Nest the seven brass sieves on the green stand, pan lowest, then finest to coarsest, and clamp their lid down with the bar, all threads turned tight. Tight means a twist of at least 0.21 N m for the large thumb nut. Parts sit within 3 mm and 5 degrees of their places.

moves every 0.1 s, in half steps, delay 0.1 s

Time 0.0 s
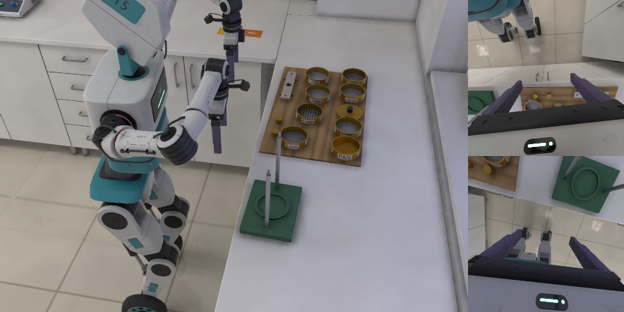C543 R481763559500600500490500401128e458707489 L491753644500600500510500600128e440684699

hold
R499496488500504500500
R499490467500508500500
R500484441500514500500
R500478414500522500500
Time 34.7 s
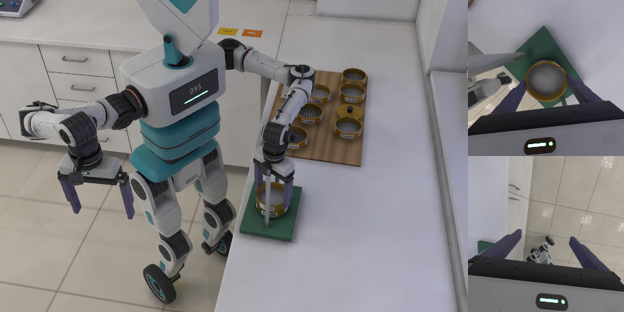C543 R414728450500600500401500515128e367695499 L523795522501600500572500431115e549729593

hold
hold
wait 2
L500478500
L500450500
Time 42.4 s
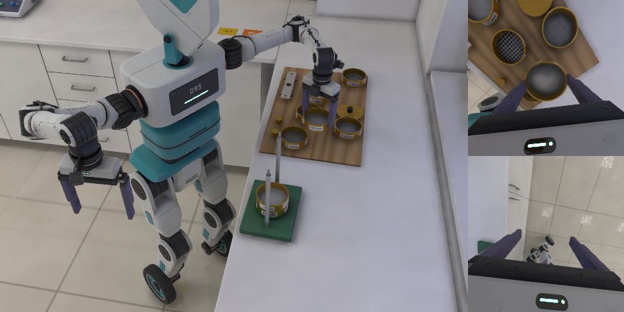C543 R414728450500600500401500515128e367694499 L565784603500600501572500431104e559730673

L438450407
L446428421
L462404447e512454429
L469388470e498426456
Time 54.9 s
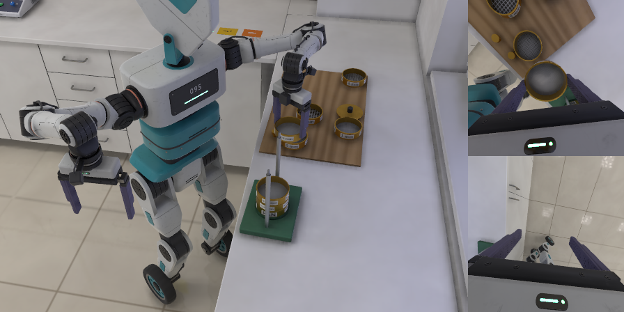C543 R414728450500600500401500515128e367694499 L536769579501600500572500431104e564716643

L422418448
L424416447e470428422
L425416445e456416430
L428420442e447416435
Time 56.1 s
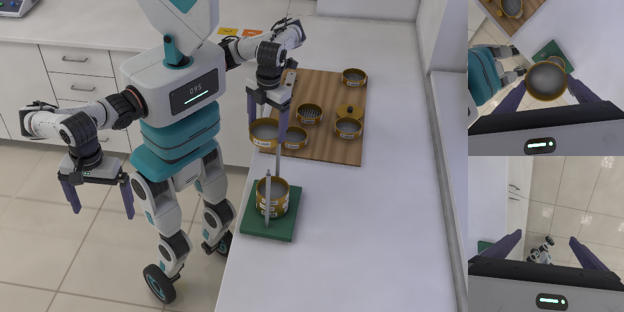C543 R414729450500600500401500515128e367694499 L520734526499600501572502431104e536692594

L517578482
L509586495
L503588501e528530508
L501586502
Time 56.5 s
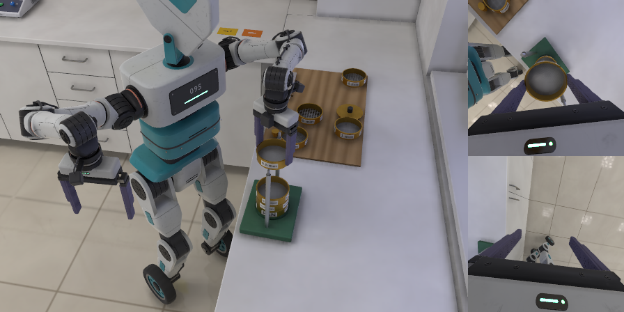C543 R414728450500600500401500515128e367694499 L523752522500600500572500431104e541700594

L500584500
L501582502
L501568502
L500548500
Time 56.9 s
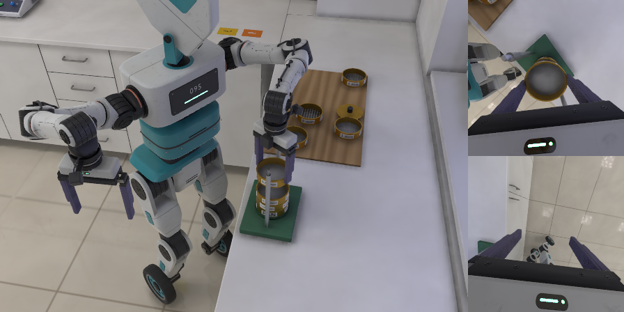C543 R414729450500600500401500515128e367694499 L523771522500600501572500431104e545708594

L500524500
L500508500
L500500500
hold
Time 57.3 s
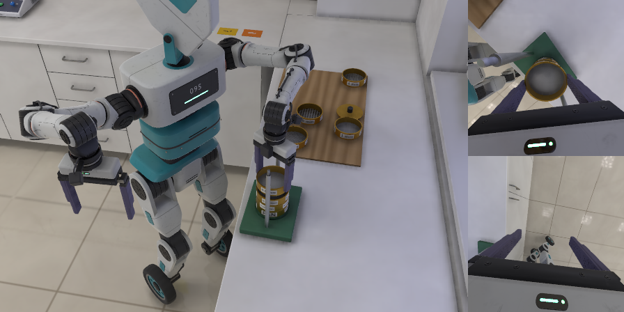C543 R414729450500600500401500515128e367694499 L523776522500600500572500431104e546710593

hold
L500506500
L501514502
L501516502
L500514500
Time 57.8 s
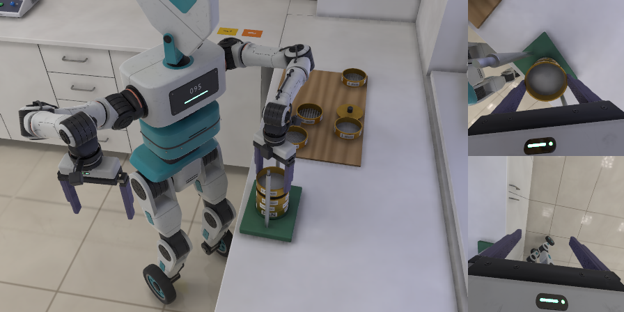C543 R414729450500600500401500515128e367694499 L523778522500600500572500431104e547711593

L498512501
L498510501
L500506500
hold
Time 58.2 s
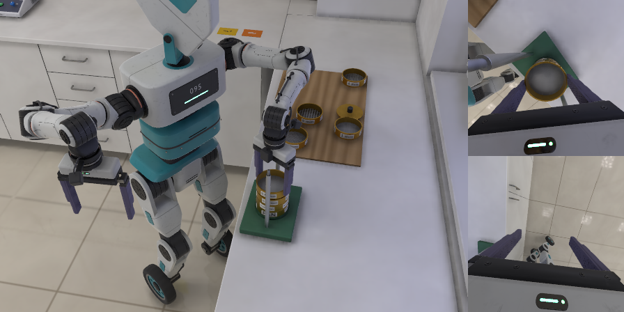C543 R414729450500600500401500515128e367694499 L523781522500600500572500431104e547712593

hold
L500500500500500500514
hold
hold
hold
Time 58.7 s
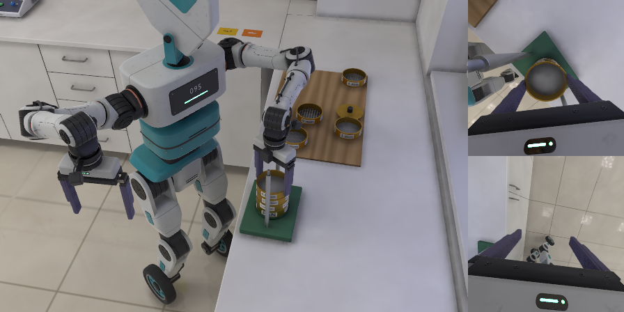C543 R414729450500600500401500515128e367694499 L523781522500600501572500431118e547712593

hold
hold
L500480500
L500456500
L500424500
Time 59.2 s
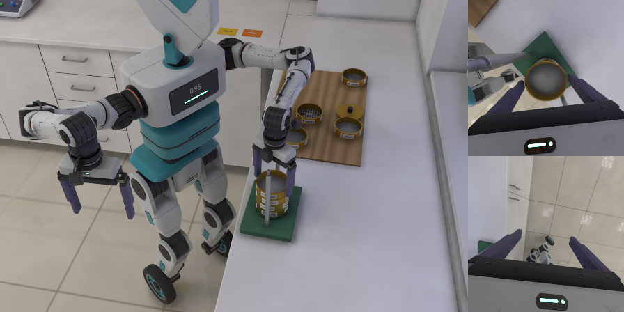C543 R414729450500600500401500515128e367694499 L523776522500600500572500431118e546710594

L500396500
L500382500e473446501
L501382502e468444500
L511390513e478452509
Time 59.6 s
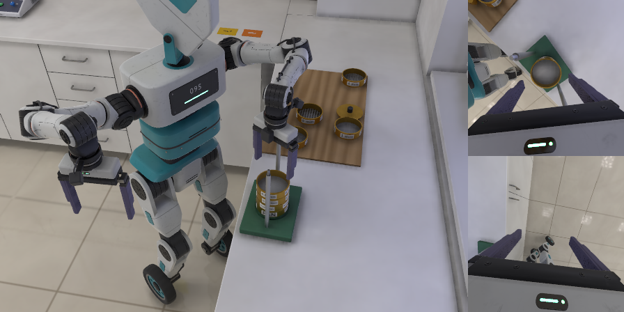C543 R414729450500600500401500515128e367694499 L523751522500600500572500431118e541700594

L526406534e496460525
L550446561e529478556
L570484584e550486587
L576508595500500500500e555496602
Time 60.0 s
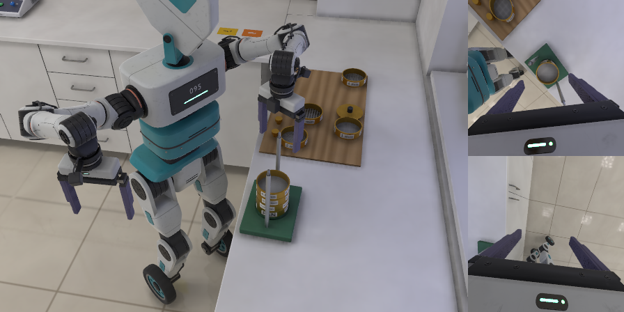C543 R413729450500600500401500515128e367694499 L533738535500600500572500431118e546693606

L574518596e552510601
L573530592e548524594
L571542588502500499503e543534591
L568552585e536540589
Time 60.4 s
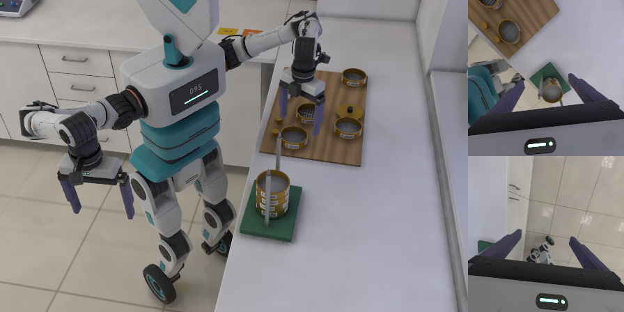C543 R414728450500600500401500515128e367694499 L550745556500600499572499430118e557698628

L566556584e528542585
L566560584e520544586
L565560582e513544584
L565560582e507546580
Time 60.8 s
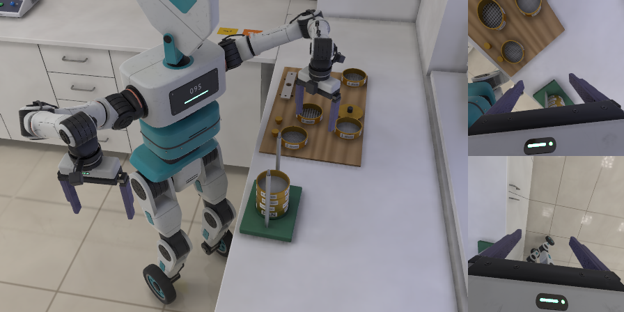C543 R414729450500600500401500515128e367694499 L563756572500600499572499430121e562708647

L565560582e501544578
L566562584e495544573
L566562584500500500503e490542571
L563560582e485536564
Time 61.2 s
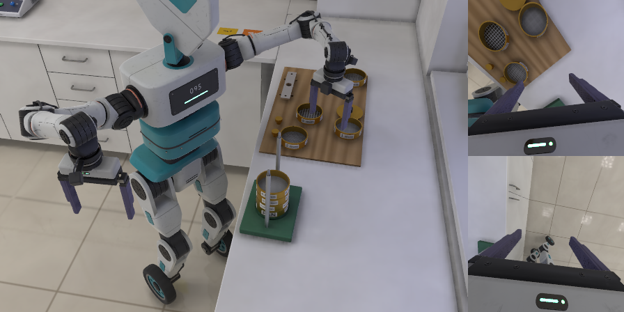C543 R414729450500600500401500515128e367694499 L577770590500600500572500430121e561718665

L563560582
L565558582
L565560582
L562564579
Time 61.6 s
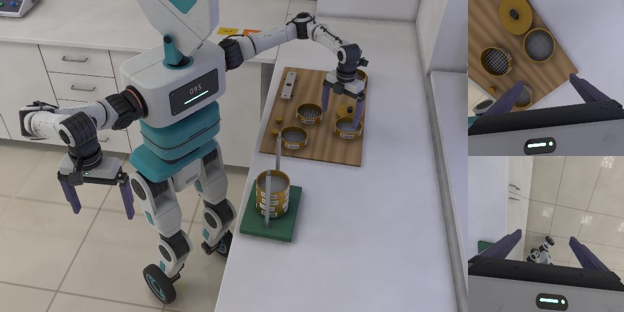C543 R414728450500600500401500515128e367694499 L593785611500600499572500430124e557726677

L557564570
L539554546
L518542523
L505522509
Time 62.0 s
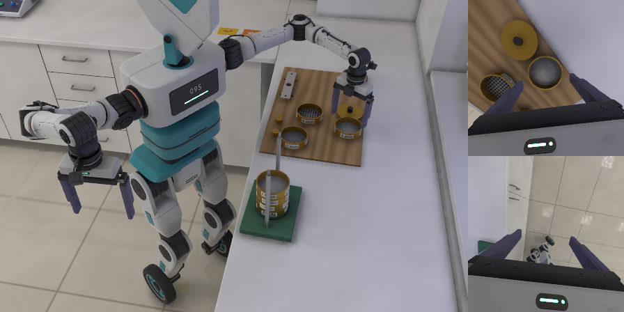C543 R414728450500600500401500515128e367694499 L602796621499600499572500430124e555729681

L501506502
hold
hold
L499516498
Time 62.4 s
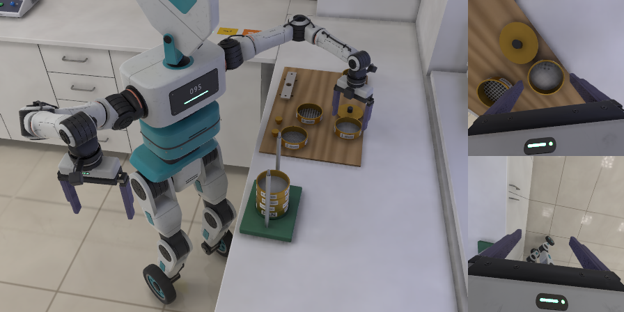C543 R414729450500600500401500515128e367694499 L602798622500600500572500430124e555730681

L499532498
L499538498
L500534500
L500520500
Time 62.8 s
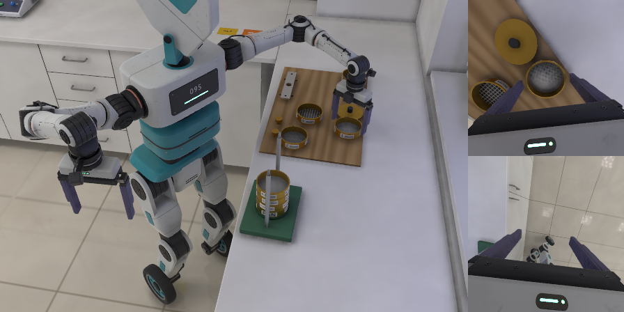C543 R414729450500600500401500515128e367694499 L602805622500600500572500430124e555731680

hold
hold
L500500500500500500469
hold
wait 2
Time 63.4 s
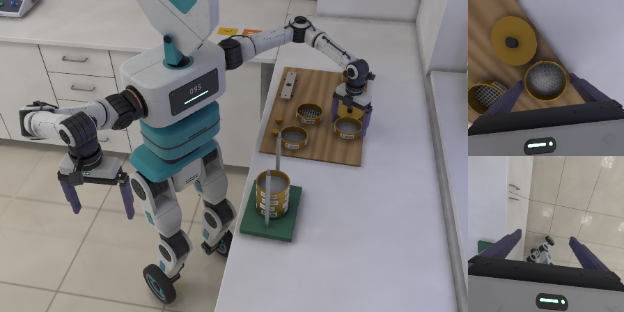C543 R414729450500600500401500515128e367694499 L602807622500600500572500430104e555731680

hold
hold
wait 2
L500478500
L497452497
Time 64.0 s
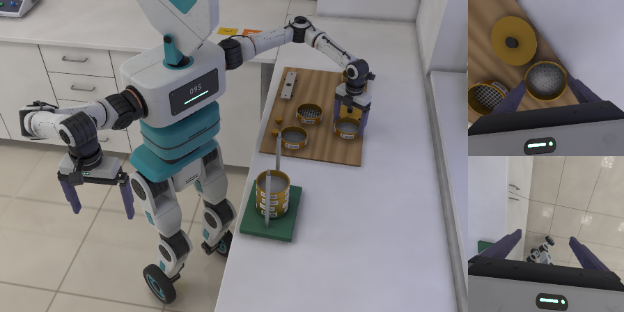C543 R414728450500600500401500515128e367694499 L602803622500600500572500430104e555731681

L484420489e499484498
L465400476e499478498
L437410458
L414432444
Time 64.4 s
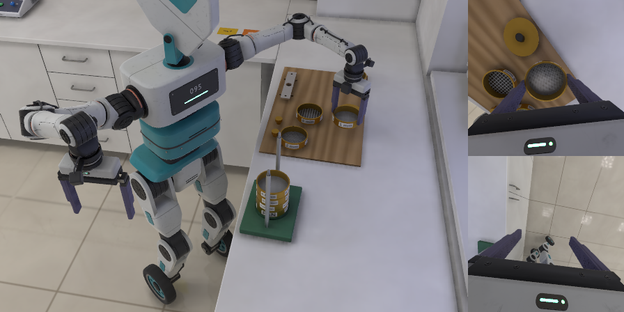C543 R414729450500600500401500515128e367694499 L594786616501600499572499430104e555727681

L405442437
L403444435
L403444435
L403444435e517460450
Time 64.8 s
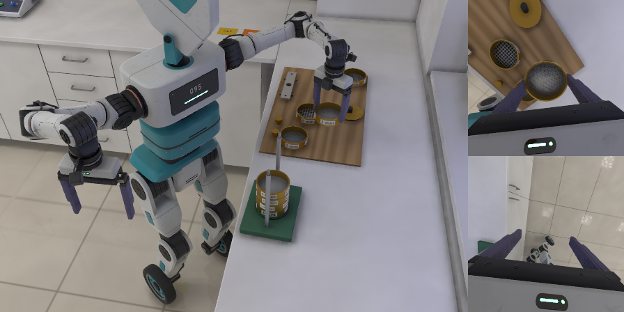C543 R414728450500600500401500515128e367694499 L573773603501600500572499430104e558723675

L400444434e517452442
L400446434e514452434
L402446433e512452427
L402444433e505446420
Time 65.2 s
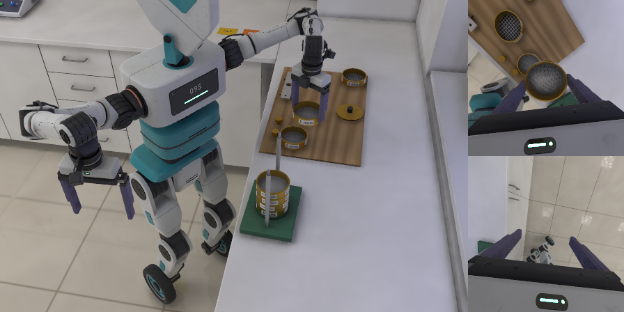C543 R414728450500600500401500515128e367694499 L549759587501600500572499430104e561712661

L400444434e498440417
L400444434e489440409
L400444432e480438408
L401446432e470438409
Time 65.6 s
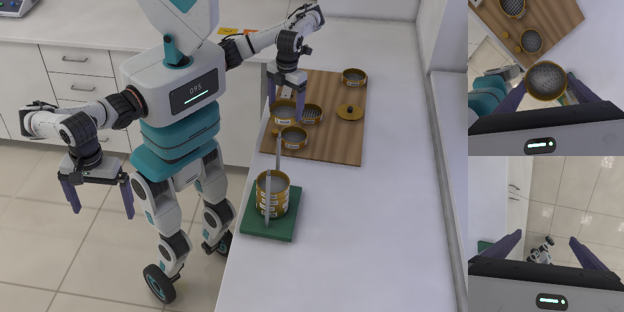C543 R414728450500600500401500515128e367694499 L530749574501600500572500430104e558698641

L403446431e461442408
L410446426e452448406
L434450410e447460404
L464460392e444476403
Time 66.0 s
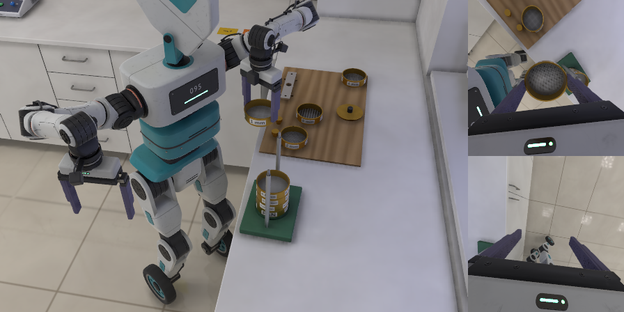C543 R413729450500600500401500515128e367694499 L510736554500600501572500430104e548687620

L506474384e453494410
L541490383e460508418
L560502388e462518422
L563512397e463526426
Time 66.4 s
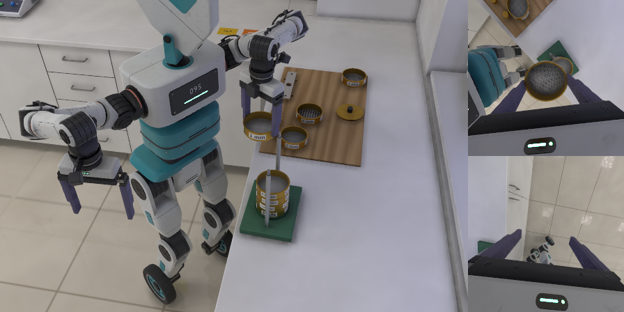C543 R414729450500600500401500515128e367694499 L516734532499600501572501430104e538688600

L546540430e486530452
L527570466e513532481
L513586489e527534499
L506588498e528532503
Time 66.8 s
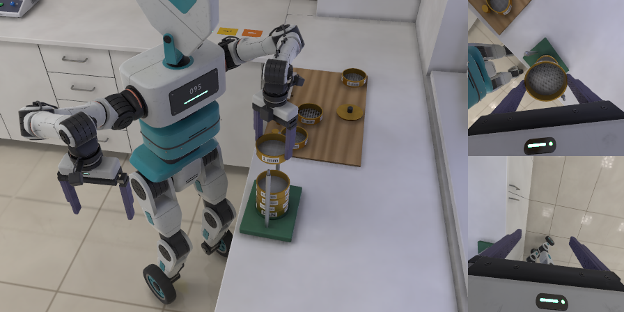C543 R414729450500600500401500515128e367694499 L523747522500600500572500430104e538695594

L502588499e526532502
L500584500
L501570502
L501552502
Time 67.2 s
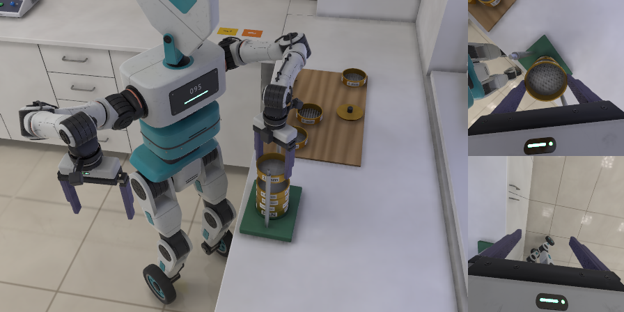C543 R414729450500600500401500515128e367694499 L523765522500600500572500430104e543702594

L500528500
hold
hold
hold
L500506500
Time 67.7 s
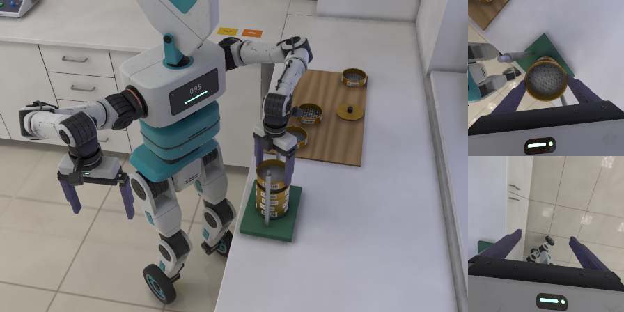C543 R414729450500600500401500515128e367694499 L523769522500600500572500430104e544704594

L501514502
L501518502
L500516500
L500512500
